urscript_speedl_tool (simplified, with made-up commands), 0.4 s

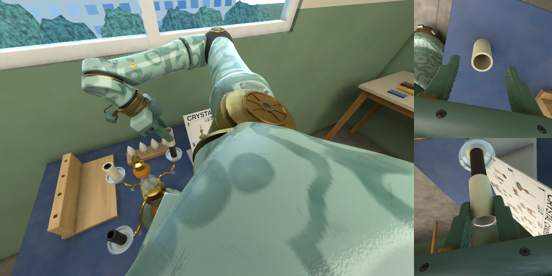R -119 335 333, 46 88 11, -25 2 97, 27. L -485 554 -46, 0 100 1, -49 -1 87, 58. Base. Head -76 47. Camera 635, 0 73 69, 100 0 0

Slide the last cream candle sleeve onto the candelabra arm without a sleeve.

right: speedl(in_tool([0.007, 0.000, 0.015, 0.00, 0.00, 0.00]), a=5)
right: rq_move(254)
left: speedl(in_tool([0.000, 0.000, 0.000, 0.00, 0.00, 0.00]), a=5)
left: rq_move(121)
set_base([0.000, 0.000, 0.000])
set_head([0.00, 0.00])
